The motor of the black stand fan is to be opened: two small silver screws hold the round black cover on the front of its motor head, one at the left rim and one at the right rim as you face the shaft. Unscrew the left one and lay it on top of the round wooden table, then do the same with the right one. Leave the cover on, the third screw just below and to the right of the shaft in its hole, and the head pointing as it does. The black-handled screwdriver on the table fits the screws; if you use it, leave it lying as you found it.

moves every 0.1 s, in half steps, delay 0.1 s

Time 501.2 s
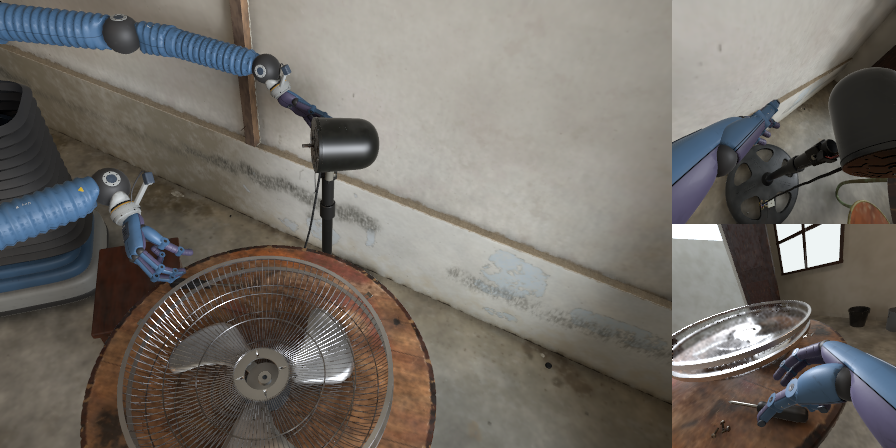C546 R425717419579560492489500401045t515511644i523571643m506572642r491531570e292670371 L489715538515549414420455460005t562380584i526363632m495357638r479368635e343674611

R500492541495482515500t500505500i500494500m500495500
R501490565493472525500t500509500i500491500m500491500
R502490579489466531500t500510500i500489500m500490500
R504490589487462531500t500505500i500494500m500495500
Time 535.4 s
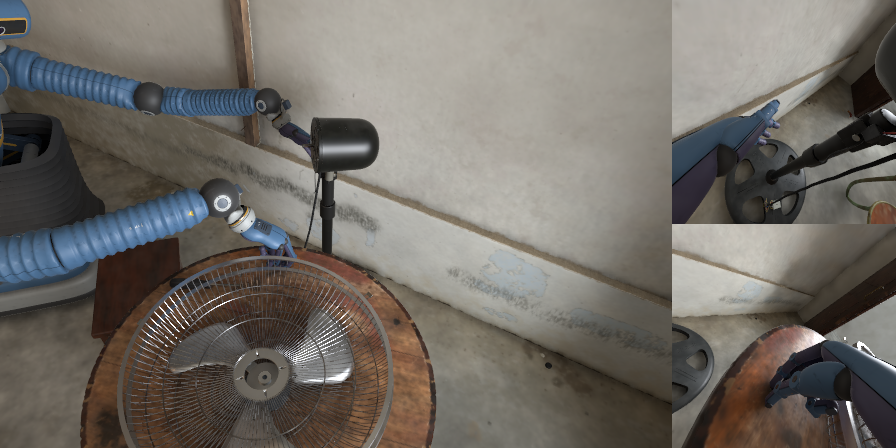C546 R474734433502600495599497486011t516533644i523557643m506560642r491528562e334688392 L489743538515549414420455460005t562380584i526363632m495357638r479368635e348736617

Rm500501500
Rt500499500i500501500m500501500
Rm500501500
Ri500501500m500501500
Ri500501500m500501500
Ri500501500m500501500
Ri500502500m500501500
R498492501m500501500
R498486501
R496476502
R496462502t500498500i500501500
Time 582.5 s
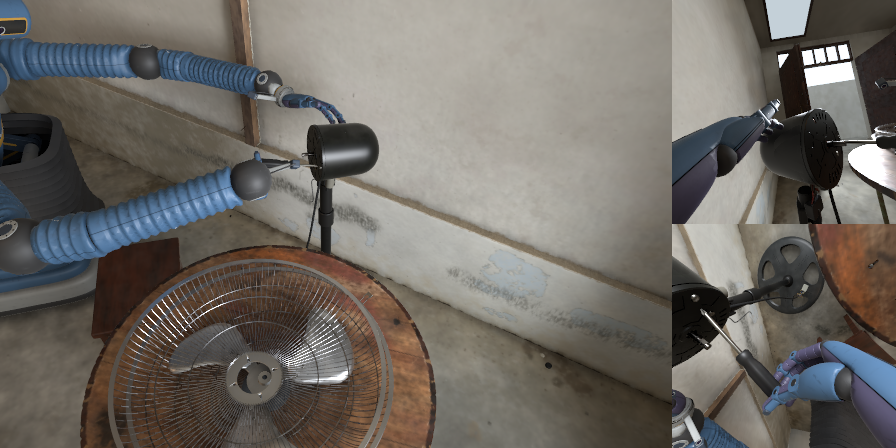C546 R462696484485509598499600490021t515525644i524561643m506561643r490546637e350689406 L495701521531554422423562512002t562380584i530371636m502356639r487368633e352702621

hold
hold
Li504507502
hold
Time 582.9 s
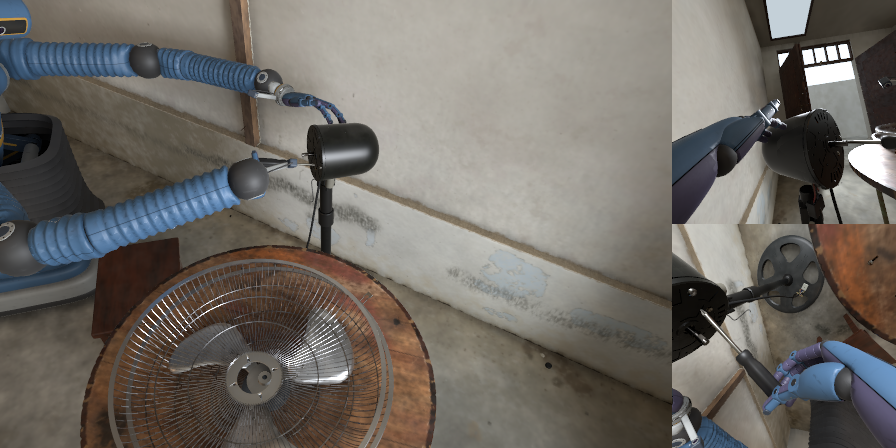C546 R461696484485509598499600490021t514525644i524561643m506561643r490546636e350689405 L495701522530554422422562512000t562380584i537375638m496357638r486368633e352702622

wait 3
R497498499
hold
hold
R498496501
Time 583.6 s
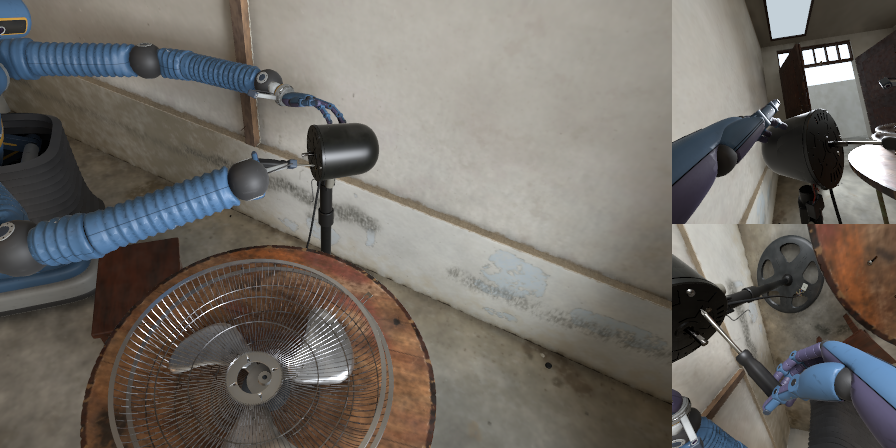C546 R461696484485509598499600490021t514525644i524561643m506561643r490546636e349689405 L495701522530554422422562512000t562380584i537376637m496357638r486368633e352702622

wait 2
R498494496500498500500 L491492504
R500494489500494500500 L490484508
R503492486500492500500 L494474507507496497500
R503492481500490500500e518494523 L499470498513492495500
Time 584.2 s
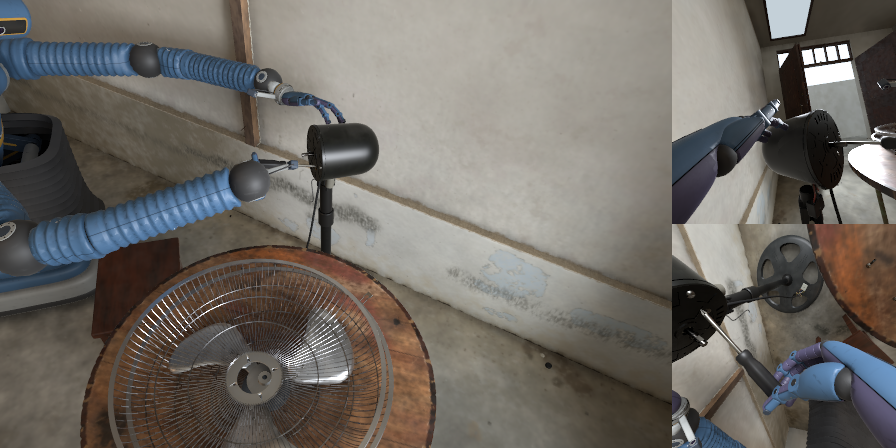C546 R461696482483509598499600491021t514525644i524561643m506561643r490546636e350689406 L494700523530554422422562513000t562380584i539380639m496357638r486368633e352701623

R502492478499488498500 L504468488518488492500
R503492477499488498500 L505474476520486492500
R504498479499488498500 L507482471518486491500
R505494481500490500500 L510490468514488492500
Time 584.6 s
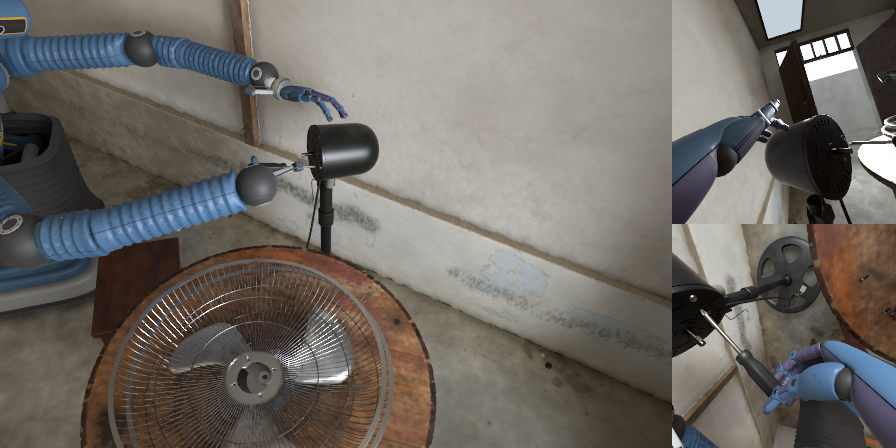C546 R462695477475509596500600490021t514525644i524561643m506561643r490546636e353687409 L496695521539561431424564514000t562380584i539381639m496357638r486368633e351689620

R502492480500490500500 L508492466513490495500
R501492482499490498500 L505490470513492495500
L501494476511494495500
R501496493500496500500 L499498483507496497500
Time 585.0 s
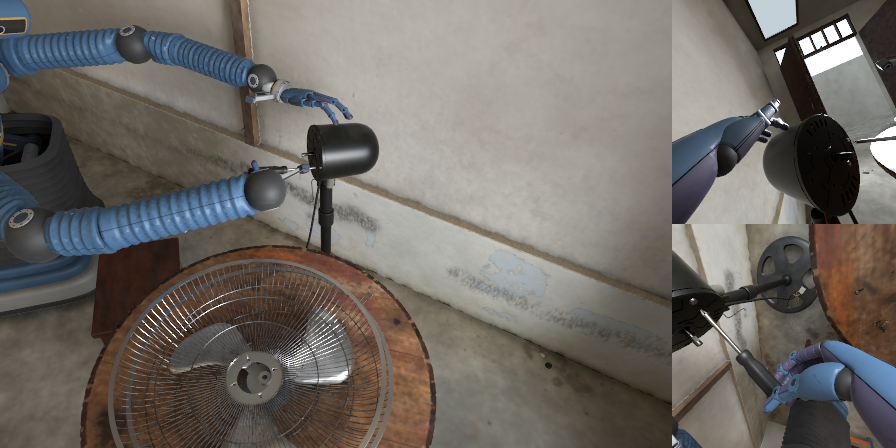C546 R462695473468510594501600490021t514525644i524561643m506561643r490546636e356687413 L500694515547565440426566514000t562380584i539379639m496357638r486368633e350682609

R500494496 L494498492
hold
hold
hold
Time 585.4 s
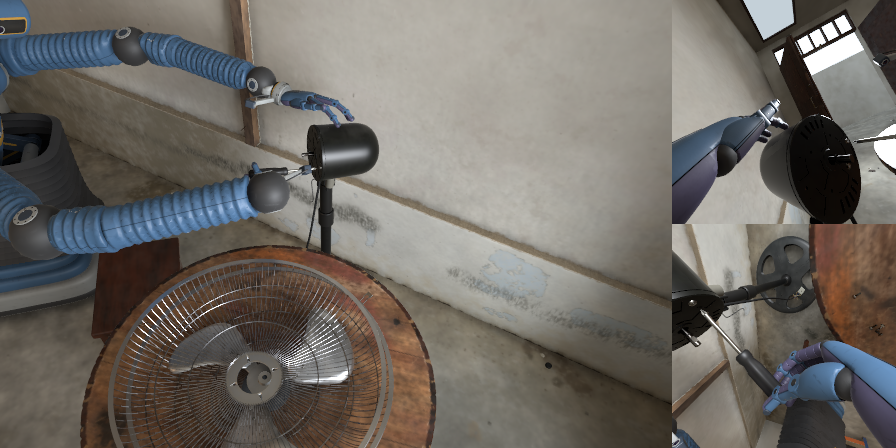C546 R463695472466509594501600490021t514525644i524561643m506561643r490546636e357687415 L501694513549566443427567515000t562380584i539378638m496357638r486368633e349681605

hold
L491498499
hold
R497494503
hold
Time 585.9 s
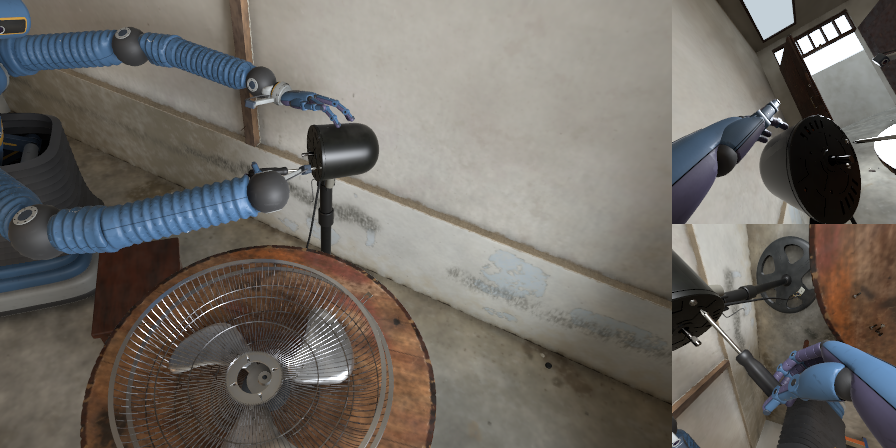C546 R463694472466510594501600490021t514525644i524561643m506561643r490546636e357687415 L501694512549566443427567515000t562380584i539378638m496357638r486368633e349681605

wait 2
Li505495497m508503501
Li507489494m509501499
Li506489493m507500499
Li495490495m503498498
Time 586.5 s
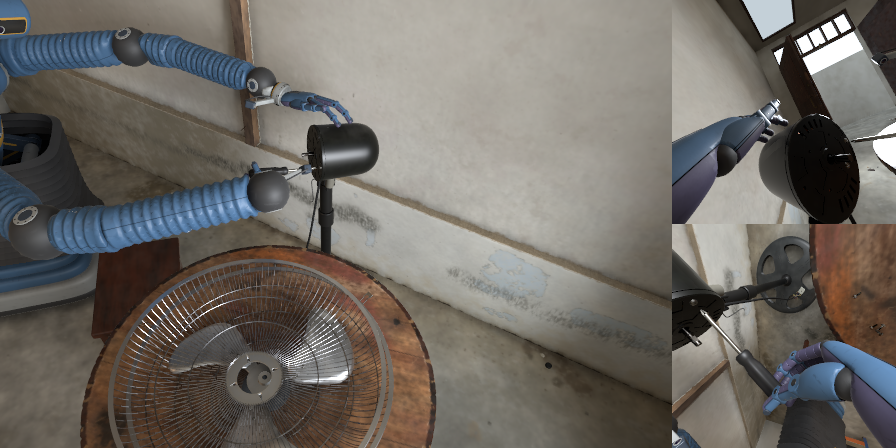C546 R463695472466509594501600490021t514525644i524561643m506561643r490546636e357687415 L501694512548566443427567515001t562380584i545370634m504359638r487368633e349681604

Li492497499
Li491500501
Li491502502
Li491501501
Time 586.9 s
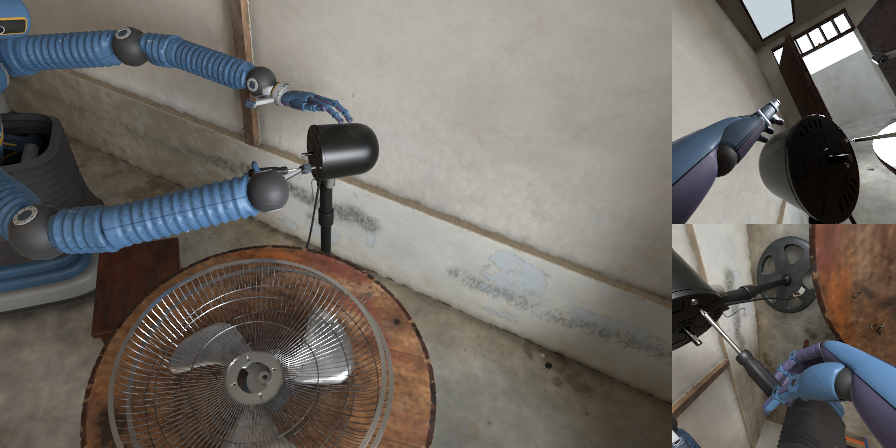C546 R463694472466510594501600490021t514525644i524561643m506561643r490546636e357686415 L501694512548566443427566515004t562380584i536365632m506357637r487368633e349681604

Li491500501
Li494499500
hold
hold
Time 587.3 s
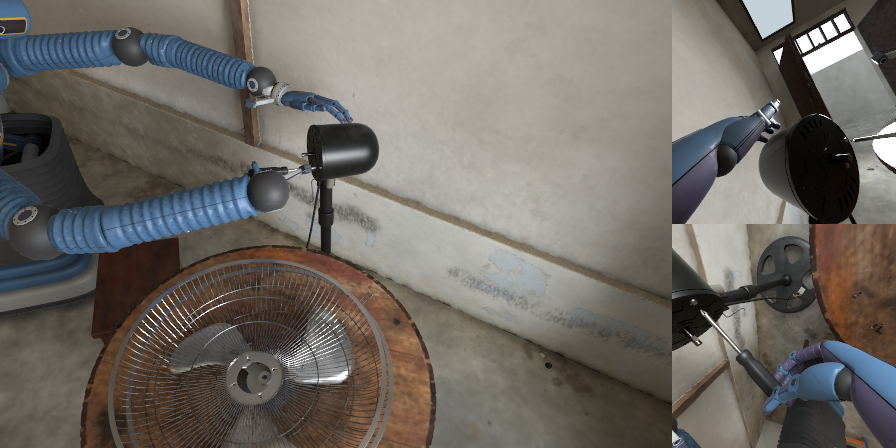C546 R463694472466510594501600490021t514525644i524561643m506561643r490546636e357687415 L501694512548566443427566515004t562380584i526365633m506357637r487368633e349681604

R499496503 L490502502i499500500
R501494502 L490508502
R503494501 L492510501
R503492501 L492506501
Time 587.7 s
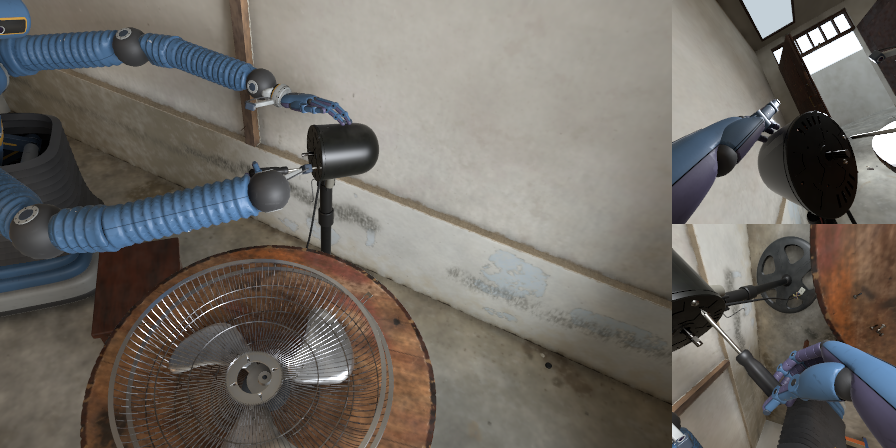C546 R463694472466510594501600490021t514525644i524561643m506561643r490546636e358686415 L501696512548566443427567515004t562380584i525365633m506357637r487367633e350681605

L491506499r500502501
R500494500 L491506499i500501500m499500501r499505502
R500496500 L491508499r498507503
L491508499i500504502m498503503r498509504
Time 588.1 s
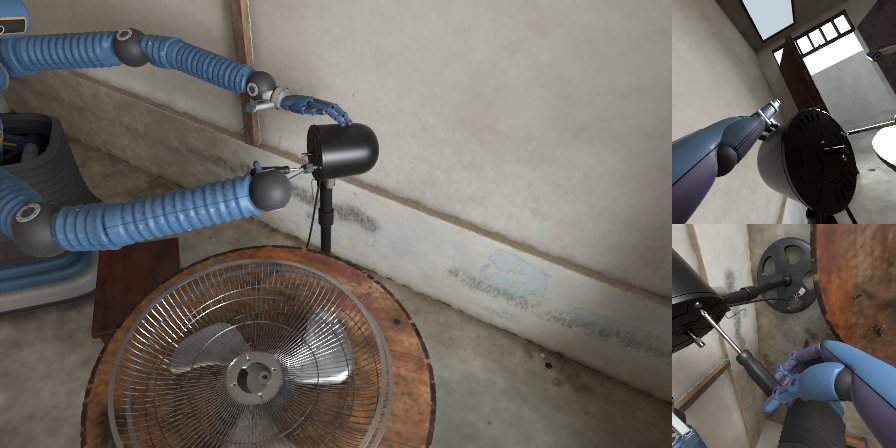C546 R464694472466510594501600490021t514525644i524561643m506561643r490546636e359686416 L501697512549566443428568515006t562380584i525364632m506355636r488365631e350682605

Li500505503m498505503r497512506
R498494501 Li499507504m497508504r497513506
Li499509505r497513506
Li498510505m497508503r497513506
L491506499i498510505r498513506
Lr500513505
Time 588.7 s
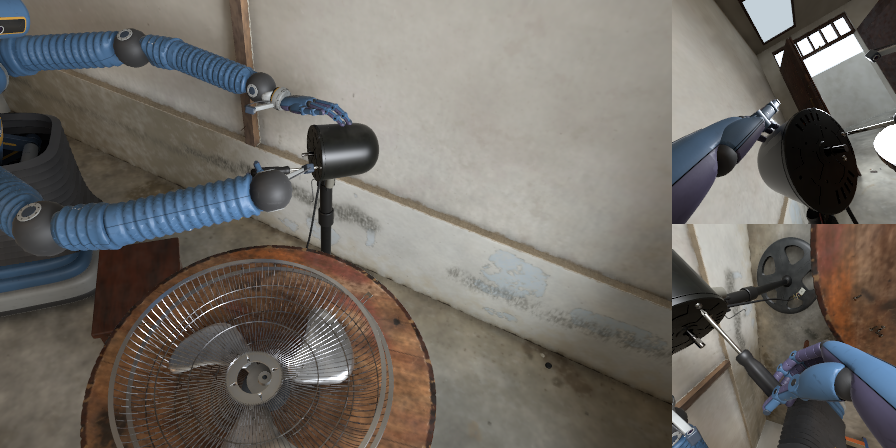C546 R464694472466510594501600490021t514525644i524561643m506561643r490546636e359686417 L501697512550565443429569515004t562380584i524366633m504357637r485367632e350683606

Li499508505m499507503r502512505
Lm500506503r503512505
Li499507504m501505503r504511505
Lm501505503
Li498505502m501504503r502510505
Li497502501m500504503
R497492499 Li496501500m498504503r500510505
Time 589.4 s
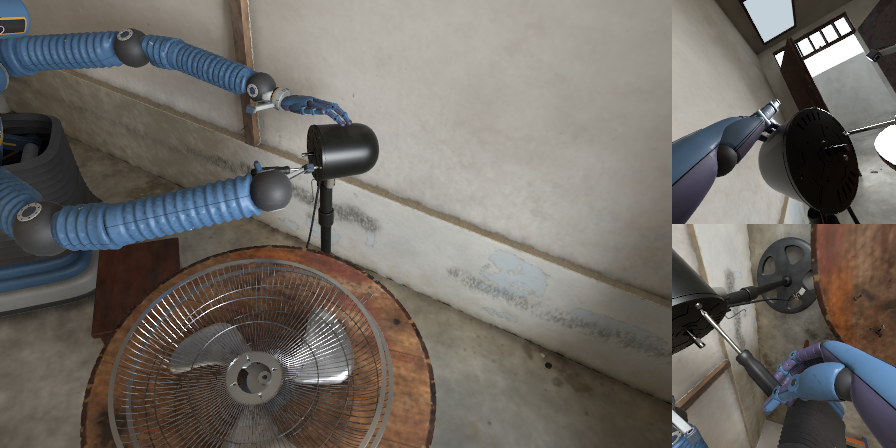C546 R464694472466510594501600490021t514525644i524561643m506561643r490546636e359686417 L501697513551564443429569515004t562380584i526365633m507357637r488367633e350683606

Li495501499m497505502r499511505
Li496501499m496505502r497512505
Li498502500m495505502
Li501502502m495506502r497513505
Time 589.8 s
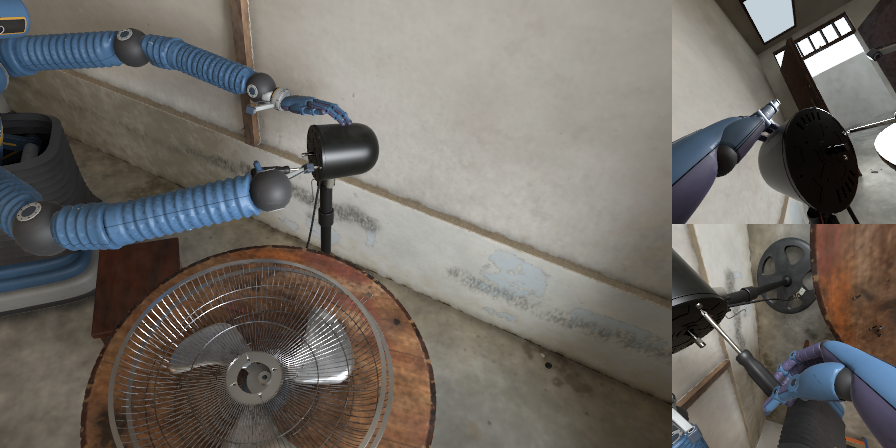C546 R464693472466510594501600490021t514525644i524561643m506561643r490546636e359686417 L501697513551564443429569514005t562380584i522365631m506356637r487367632e350683606

R499496503 Li504504504
R501498502 Li507505504m498506502r499513505
R501498502 Li508505504m500505503r501512505
R502496504 Li507506503m502504503r502511505
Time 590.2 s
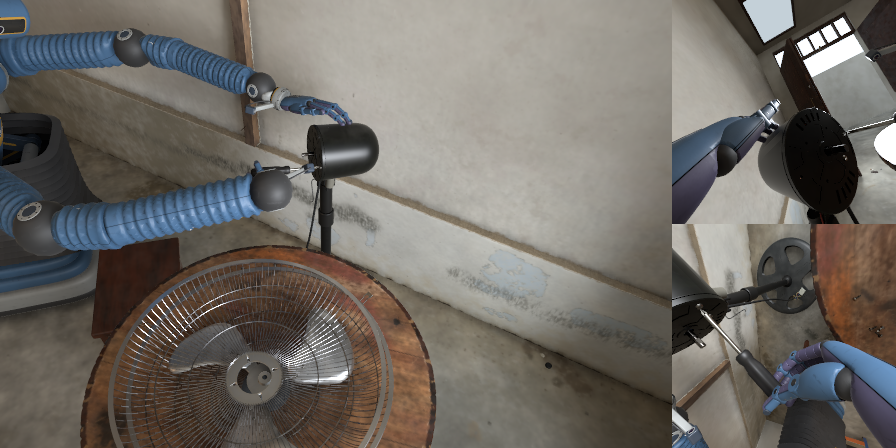C546 R464694472466510594501600490021t514525644i524561643m506561643r490546636e359686417 L501697513551565443429569515004t562380584i525365633m503357637r486368633e350683606

R502496504 Li503505503m504504504r502510505
R503496503 Li498504502r501509505
Li493502500m502504503
R502496504 Li491500499m500504502r498509505
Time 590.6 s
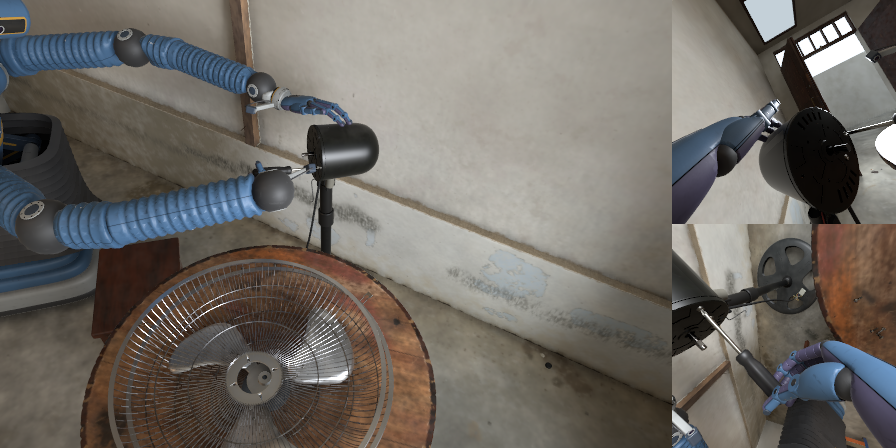C546 R465694472466510594501600490021t514525644i524561643m506561643r490546636e360686418 L501697513551564443429569514004t562380584i530366633m507356638r489368633e350683606

Li491499498m499504501r497510504
Li492500499m497504501r497510504
Rr499501499 Li496501500m497503500r496509503
Li502502502m497504501
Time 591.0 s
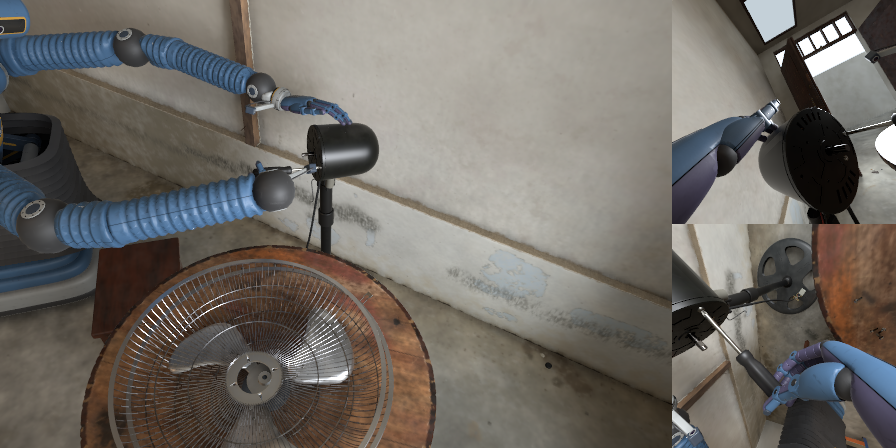C546 R466694472466509594501600490021t514525644i524561643m506561643r490546636e360686418 L501697513551564443429569514005t562380584i520364631m506356637r487367633e350683606

Rr498502499 Li508503503r498510504
Rr499501500 Li508505504m500504503r500511505
Rr500500501 Li508506504m501505504r501510505
Rr501499501 Li507507504m503505505r502509505
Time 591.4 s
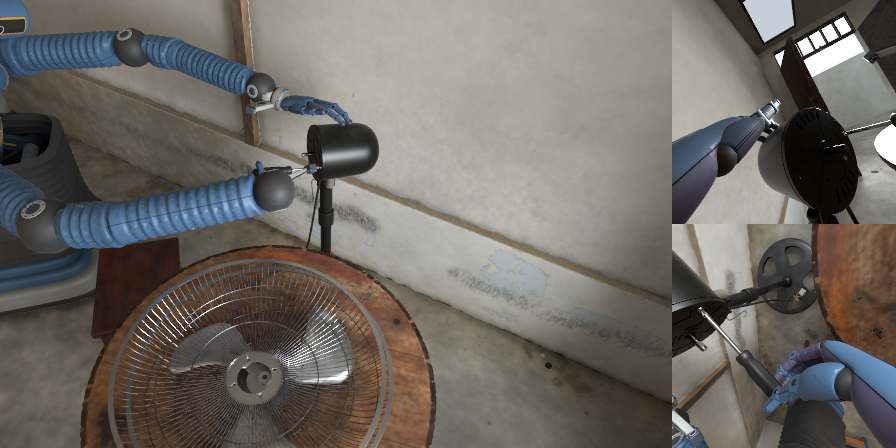C546 R466694472466509594501600490021t514525644i524561643m506561643r488548635e360686418 L501697513551565443429569515005t562380584i525364632m504356636r486367632e350683606

Lm503505505r502509505
Li501506503m502505504
Li495505503m500505502
Li491504501m498502500r498509504
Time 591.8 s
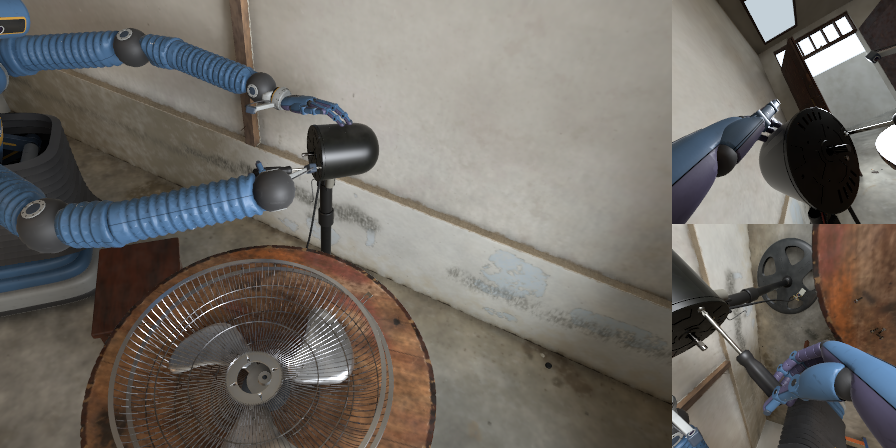C546 R466694472466510594501600490021t514525644i524561643m506561643r489547636e360686418 L501697513551564443429569514004t562380584i530366633m507356639r489368633e350683606

L489510494i491502500m497499498r497509504
R502496504 L489516494i491500499m496498497r496509503
R503496503 L489518494i493501500r497509503
L491518493i496504502m498502499r498511505
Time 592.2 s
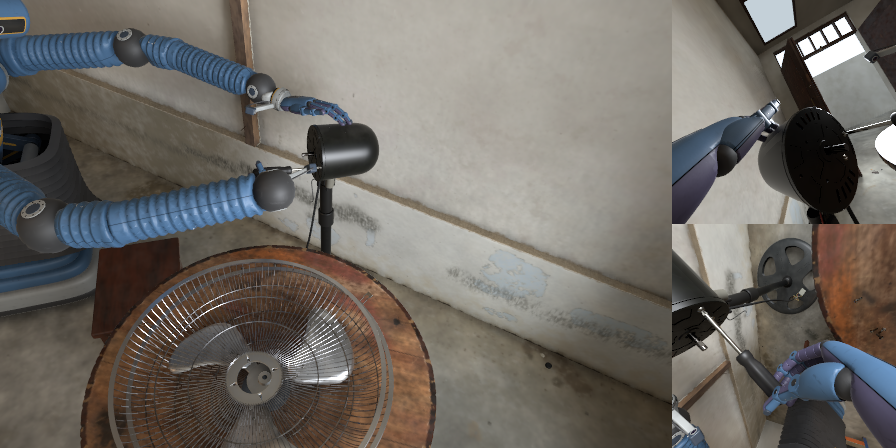C546 R466694472466509594501600490021t514525644i524561643m506561643r489547636e360686419 L501698513551564443429569514006t562380584i523364631m505354636r487366632e350683606

R504496498500502500500 L491518493501500508500i500508505m500506503r500512506
R503496497502506499500 L491518493i503509506m502509506r501512506
R504494494502506499500 L491518493i506510506m504507505r502512506
R503496492502506499500 Li507511507m504506505r502513506
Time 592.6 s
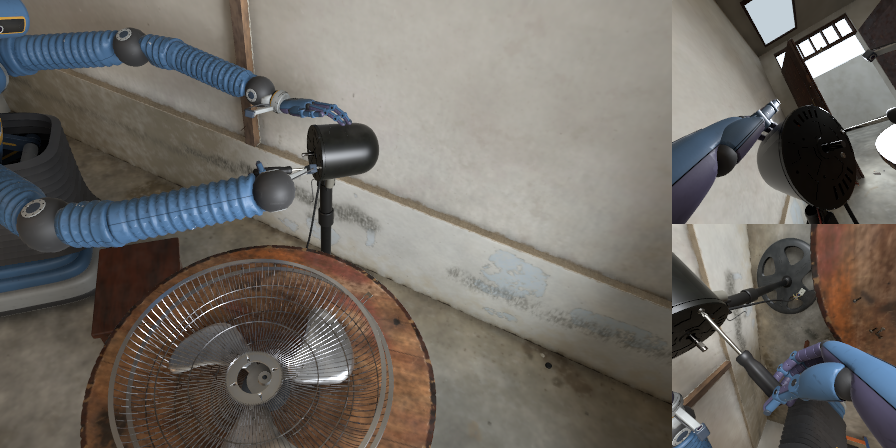C546 R466694472467509594501600491021t514525644i524561643m506561643r489547636e360686418 L501699512552563443430570513008t562380584i523361630m504353634r486363630e350682606

R504494494502506499500 L490518491i507513507m503507505r501513506
R504494494502508499500 Lm500508506r498513506
R505496496504508498500 Li501513507m497510506r495513506
R504496494504506498500 Li498512507m493513507r492513506
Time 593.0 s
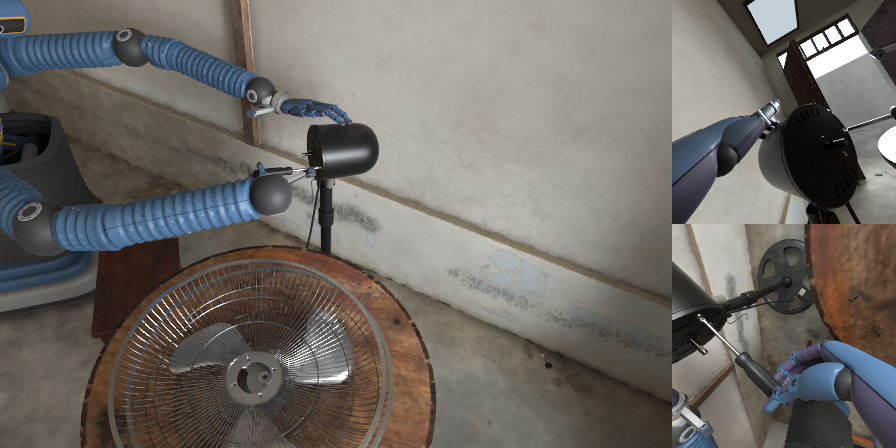C546 R466693470471508595500600492021t514525644i524561643m506561643r489547636e359687417 L501699513553562442430570512008t562380584i529361630m509352635r490364630e350683606

R505496496502504499500 Li495512506m491513507
L487516490i494512506m491514507r493512506
Li495512506m492514507r495511506
L491518493i498512506m495514507r499509505
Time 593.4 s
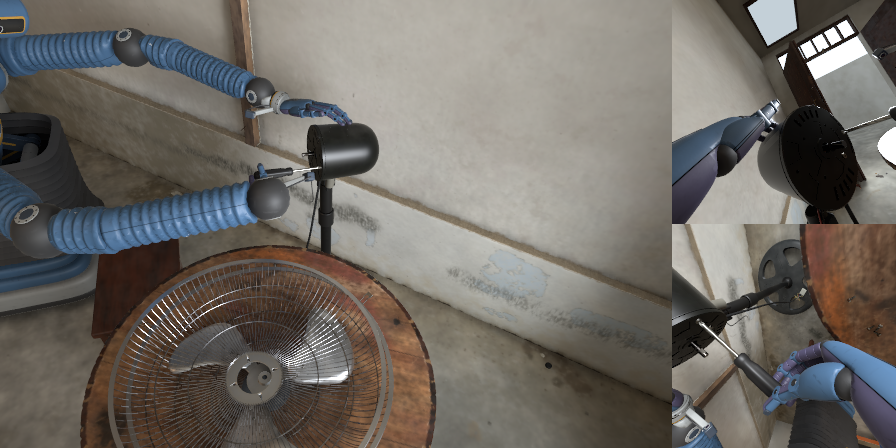C546 R467693469473506596500600493021t514525644i524562643m506561643r489547636e358687416 L501699512553562442431571512008t562380584i523362631m504353636r484365631e350683606

R501494502 Li501512507m498513507r503509505
Li505513507m501513507r507509505
L490518491i507513507m503513507r509510505
Li507513507m503513507r509510505
